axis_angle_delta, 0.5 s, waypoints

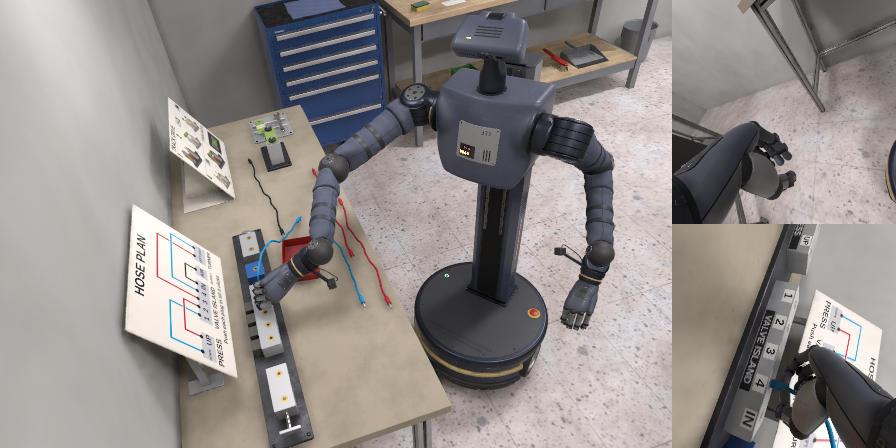R 772 -315 918, 24 -83 -50, 96 28 0, 0, tips 15 36 106, 19 58 109, 6 44 67, -10 42 58, -22 41 53. L 201 363 659, 0 0 -100, -100 0 0, 15, tips 15 -32 124, 21 -62 125, 4 -62 126, -12 -63 122, -28 -65 109. Base. Camera 1255 518 1936, -53 -53 -66, -61 78 -13

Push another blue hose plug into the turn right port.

right position: -0.6 2.2 1.8; rotation: 0.56 0.46 0.69 0.8; gripper: 1.2; thumb: 0.2 -0.8 0.1; index: -0.3 0.8 -0.1; middle: 0.0 0.0 0.7; ring: 0.0 -0.1 0.6; little: 0.0 -0.2 0.5
left position: 0.0 0.0 0.0; gripper: 1.5; thumb: 0.0 0.1 0.1; index: 0.0 0.0 0.0; middle: 0.0 0.0 0.0; ring: 0.0 0.0 0.0; little: 0.0 0.0 0.0
